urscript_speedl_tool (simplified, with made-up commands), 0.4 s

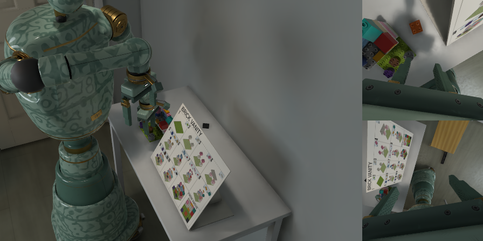R -112 790 1003, 0 100 0, -56 0 -83, 110. L -120 1194 1397, 5 100 -1, -42 1 -91, 50. Base. Camera 1302, 1 63 77, 100 -2 0

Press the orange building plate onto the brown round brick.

right: speedl(in_tool([0.000, 0.000, 0.000, 0.00, 0.00, 0.00]), a=5)
right: rq_move(0)
left: speedl(in_tool([0.123, -0.094, 0.080, -0.11, 0.10, 1.66]), a=5)
left: rq_move(140)
set_base([0.000, 0.000, 0.000])
